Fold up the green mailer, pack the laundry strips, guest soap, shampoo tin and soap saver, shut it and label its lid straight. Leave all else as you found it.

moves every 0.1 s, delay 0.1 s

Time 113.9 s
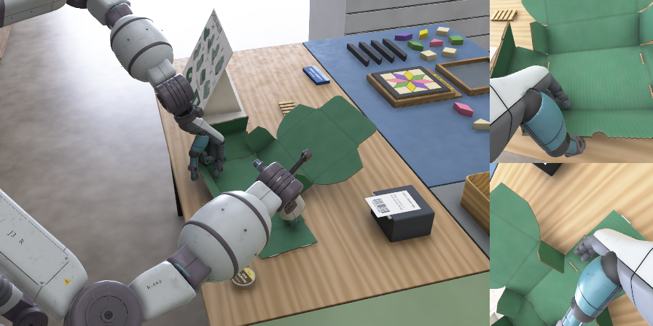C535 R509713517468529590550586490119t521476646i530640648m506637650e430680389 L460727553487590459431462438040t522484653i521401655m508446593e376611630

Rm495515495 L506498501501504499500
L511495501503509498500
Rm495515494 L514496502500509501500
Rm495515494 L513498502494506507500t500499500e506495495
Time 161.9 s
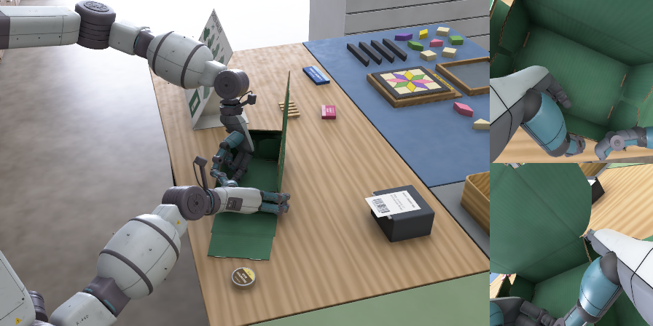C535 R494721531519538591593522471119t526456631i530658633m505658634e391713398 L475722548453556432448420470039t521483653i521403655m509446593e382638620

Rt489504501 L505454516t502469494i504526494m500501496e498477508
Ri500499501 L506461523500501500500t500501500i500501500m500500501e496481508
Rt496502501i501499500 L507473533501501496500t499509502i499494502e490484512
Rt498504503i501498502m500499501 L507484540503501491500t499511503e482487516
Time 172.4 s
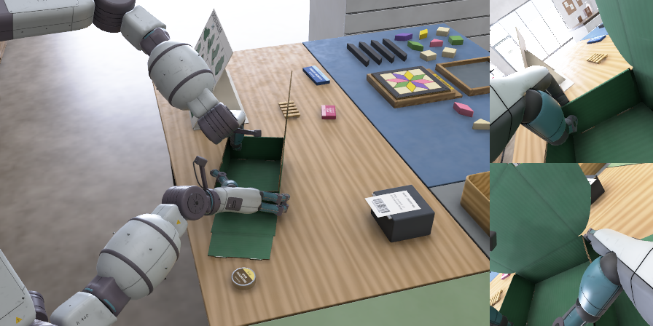C535 R493721531518538591593523472119t528457632i530658632m506657634e391713398 L484721581505596528490529405000t523447647i524424653m508445584e403619602

Lt500491497i505526489m500500496
Lm500499497
hold
hold
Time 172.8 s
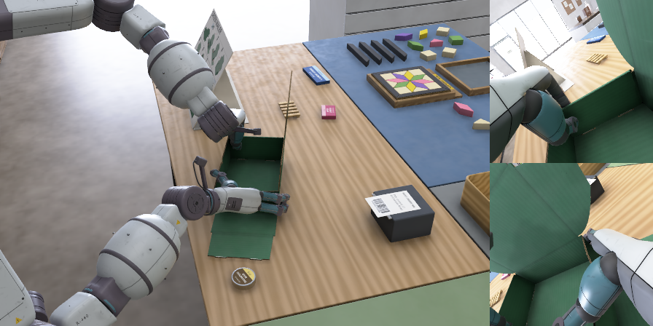C535 R493721531518538591593523472119t528457632i530658632m506657634e391713398 L484721581505596528489528405000t524449649i525426654m508445579e403618603

L502505499501501500500
L502508499503501500500t500486496i504528488
L501510498505500500500
L501512498506500500500
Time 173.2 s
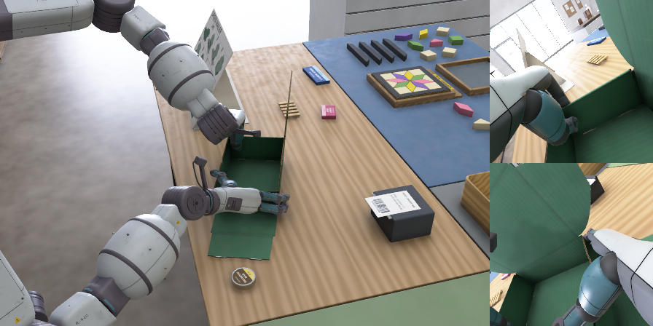C535 R493721531518538591593522472119t528457632i530658632m506657634e391713398 L484721581505595531489531406000t523449649i524426653m508444579e403619602

L501512498504500500500
Lt502484493i505528489
hold
L500511501500501501500
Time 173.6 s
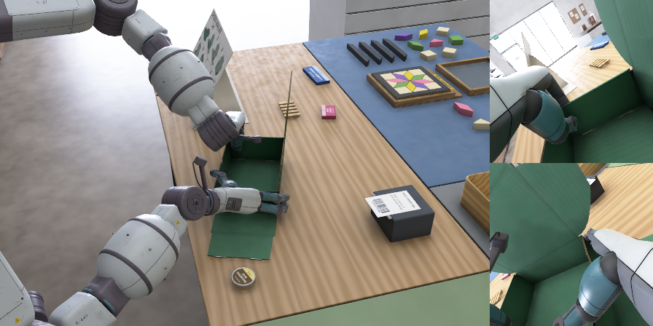C535 R493721531518538591593523472119t528457632i530658632m506657634e391713398 L484721581506593536490536407000t523446648i524424654m508444579e405620599

hold
L501510501
L501511501500500501500
L501513501501500501500
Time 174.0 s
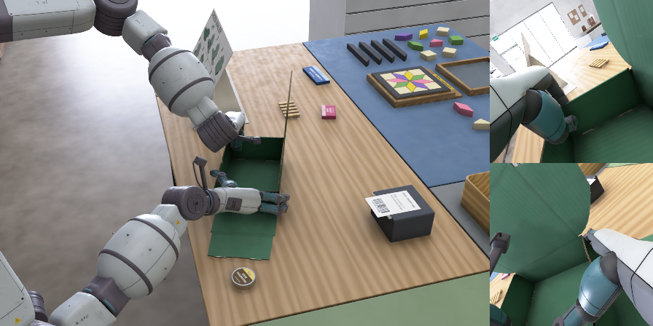C535 R493721531518538591593523472119t528457632i530658632m506657634e391713398 L484722580506593536490537408000t523446648i524424654m508444579e405620599

L501515501
L500516501501500501500
L500516502
Rt493501500 Le502504497
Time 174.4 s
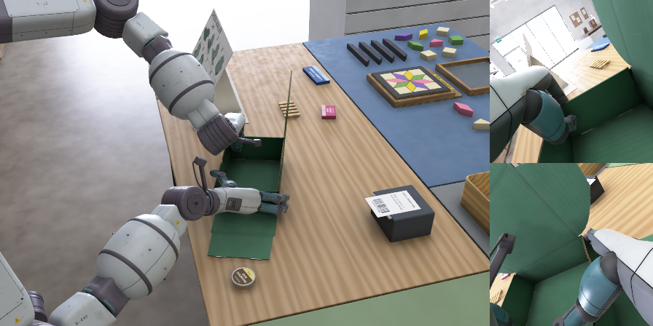C535 R493721531518538591593523472119t528458632i530658632m506657634e391713398 L484722580506592538490539408000t522445647i524423655m508444579e406621598

hold
hold
L500516502498501501500
L500516503497501501500t501492498i504525491
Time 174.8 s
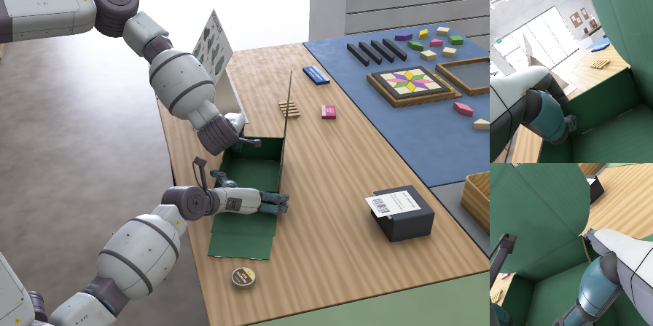C535 R493721531518538591593523472119t528458632i530658632m506657634e391713398 L484722580506592538490539408000t522445647i524423655m508444579e406621597

Ri500499501 L500516503497500501500t501496500i503521493
Lt501499500i503518494
Lt501499500i503516495
Lt501500500i502515495
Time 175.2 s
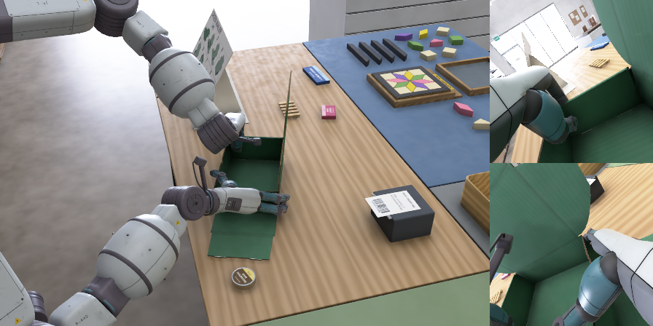C535 R493721531518538591593523472119t528458632i530659632m506657634e391713398 L484722581506593537490537408000t522447649i524423655m508444578e406620598

Li502513496
Lt500500501
Rt493500500 L500515501t500500501i502512497
Li502511497
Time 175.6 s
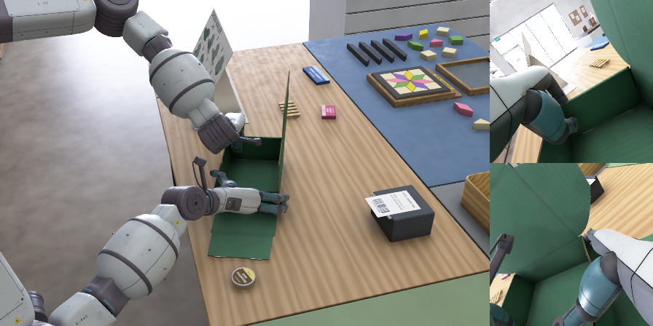C535 R493721531518538591593523472119t528458632i530659632m506657634e391713398 L484722581506593537490537408000t522450650i524424654m508444577e406621598

R500509502 Lt500501500i501510497
R499510502501500498500t493501500
R498510503501500499500i500498501 Lt500501500i501509497
Rt493501500 L500516501t500501500
R500510502 L500517501i501508498
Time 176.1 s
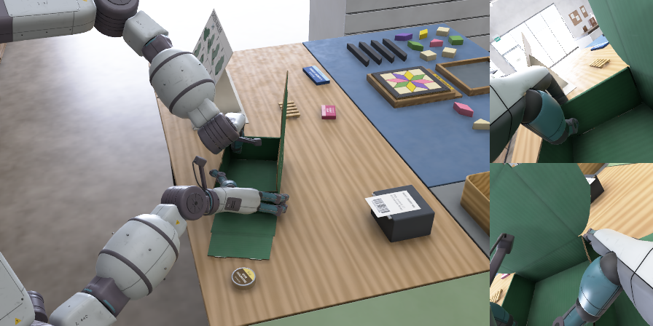C535 R492721531518538591593524472119t528458632i530659632m506657634e391713398 L484722581506593537490538408000t522451650i524424654m509444577e406621598

hold
L500517501t500501500
L500517501
hold
